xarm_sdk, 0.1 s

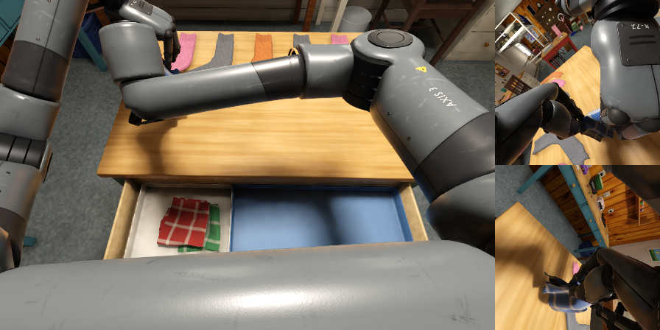R 528 191 260, 44 -26 -86, 43 90 -5, 0, tips 16 36 125, 24 51 125, 6 51 125, -14 43 56. L 598 163 279, 1 0 -100, 5 100 0, 0, tips 16 -35 124, 24 -50 125, 6 -48 125, -14 -43 56. Base. Head -3 63. Camera 113 -3 660, 45 -3 -89, -6 -100 0
right.set_servo_cartesian([527.7, 190.7, 259.6, -176.4, 30.4, 156.4])
right.set_gripper_position(0)
right.move_thumb(16.4, 35.6, 124.6)
right.move_index(23.8, 50.6, 125.0)
right.move_middle(5.6, 51.4, 124.9)
right.move_ring(-13.5, 42.6, 56.2)
left.set_servo_cartesian([597.8, 163.1, 279.2, 179.8, 0.6, 177.2])
left.set_gripper_position(0)
left.move_thumb(16.0, -35.5, 124.5)
left.move_index(23.7, -49.8, 124.7)
left.move_middle(5.6, -47.7, 125.0)
left.move_ring(-13.5, -42.5, 56.4)
base.move(0.0, 0.0, 0.0)
head.move(-3.4, 62.9)

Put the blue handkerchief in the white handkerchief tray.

right.set_servo_cartesian([518.7, 184.0, 265.9, -176.5, 26.2, 159.8])
right.move_thumb(19.6, 64.5, 112.6)
right.move_index(22.8, 36.4, 119.2)
right.move_middle(5.6, 39.5, 118.1)
right.move_ring(-13.4, 42.7, 56.1)
left.set_servo_cartesian([592.0, 162.6, 279.0, 179.7, 0.5, 176.9])
left.move_thumb(20.1, -63.2, 113.6)
left.move_index(22.7, -36.2, 118.9)
left.move_middle(5.6, -35.8, 118.1)
left.move_ring(-13.4, -42.3, 56.7)
